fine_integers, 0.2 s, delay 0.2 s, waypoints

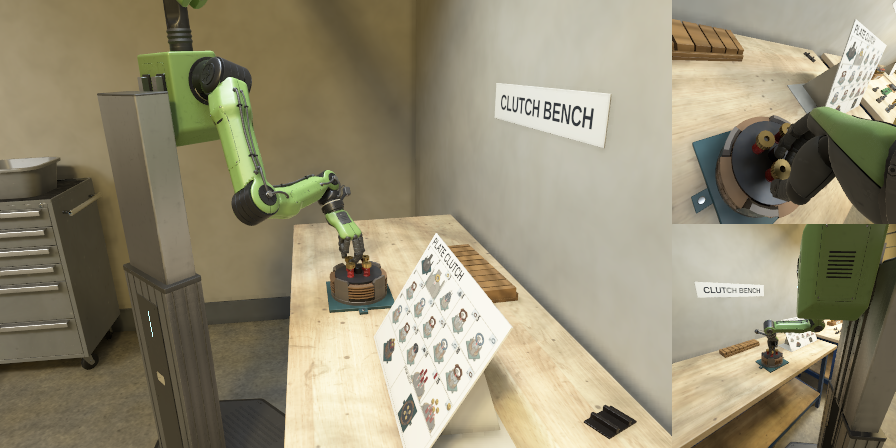R 274 -388 113, 2 9 -100, -16 -98 -9, 26, tips 13 24 124, 25 66 125, 7 65 124, -10 43 55. Base. Camera -658 -1280 646, 67 67 -32, 70 -71 -5
27416,-38771,11327,-30454,2459,-132,2593,1329,2431,12376,2456,6582,12451,690,6465,12416,-996,4297,5532,0,0,0

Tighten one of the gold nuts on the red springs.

27081,-38736,11109,-30456,855,-9,2761,1345,2398,12369,2431,6484,12452,598,6830,12451,-994,4301,5524,-2,0,5
